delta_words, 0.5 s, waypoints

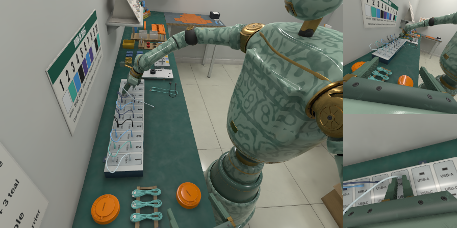R -216 635 891, -52 85 -7, -10 2 99, 14. L 96 490 199, -36 21 91, 93 1 37, 110. Base. Camera 717, 6 66 75, 100 -9 0

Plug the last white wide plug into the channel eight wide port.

R down 11 tipaway 0 close 14 L right 0 B500500500
